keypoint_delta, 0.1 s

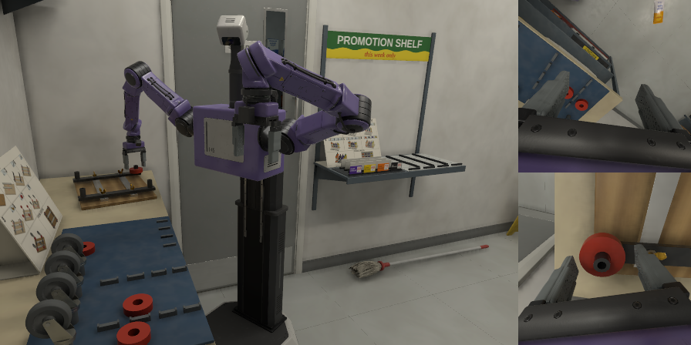R -620 475 1765, -1 100 0, -71 -1 -70, 80. L -5 193 839, 0 100 0, 79 0 -61, 94. Base. Camera 550, 0 27 96, 100 -2 0

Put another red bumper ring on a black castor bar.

R494470453502500499500501500 L500500500501501499501500499
